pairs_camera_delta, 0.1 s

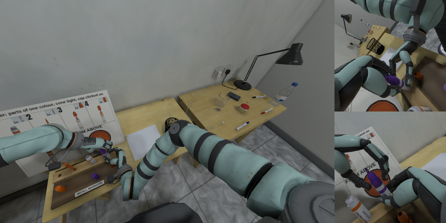R -282 202 528, -96 -5 28, 23 -71 66, 14, tips 13 24 104, 17 50 105, 3 51 105. L -285 177 497, -7 64 76, -92 24 -30, 25, tips 13 -20 105, 18 -58 105, 3 -58 105. Base. Camera 615, 7 -67 -74

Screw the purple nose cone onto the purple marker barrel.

R: position x=+0 y=+0 z=+0 rotation rx=-0.1 ry=+0.0 rz=+0.0 grip=-14 thumb thumb_x=+2 thumb_y=+19 thumb_z=-7 index index_x=+0 index_y=-13 index_z=-5 middle middle_x=+0 middle_y=-6 middle_z=-3 | L: position x=+1 y=+0 z=-1 rotation rx=+1.9 ry=-13.3 rz=-16.3 thumb thumb_x=+0 thumb_y=+0 thumb_z=+0 index index_x=+0 index_y=+0 index_z=+0 middle middle_x=+0 middle_y=+0 middle_z=+0 | base forward=+0 left=+0 turn_left=+0.0
